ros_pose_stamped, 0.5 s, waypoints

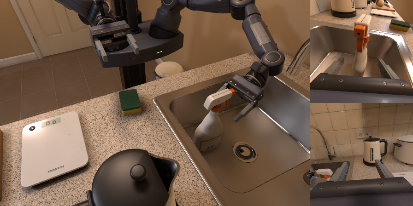R 534 -218 1131, 99 0 -12, 0 -100 0, 78. L 678 75 914, 14 -87 -48, -99 -16 0, 95. Camera 1032 -329 1427, -66 27 -70, 41 91 -2
right_pose: {position: {x: 0.5338, y: -0.2185, z: 1.1308}, orientation: {x: 0.748, y: -0.001, z: 0.663, w: 0.002}}
right_gripper: {position: 0.0777}
left_pose: {position: {x: 0.6780, y: 0.0749, z: 0.9137}, orientation: {x: 0.655, y: -0.556, z: 0.390, w: 0.331}}
left_gripper: {position: 0.0953}

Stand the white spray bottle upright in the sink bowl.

right_pose: {position: {x: 0.5338, y: -0.2185, z: 1.1308}, orientation: {x: 0.748, y: -0.002, z: 0.663, w: 0.002}}
right_gripper: {position: 0.0770}
left_pose: {position: {x: 0.6727, y: 0.1122, z: 1.0057}, orientation: {x: 0.650, y: -0.562, z: 0.388, w: 0.333}}
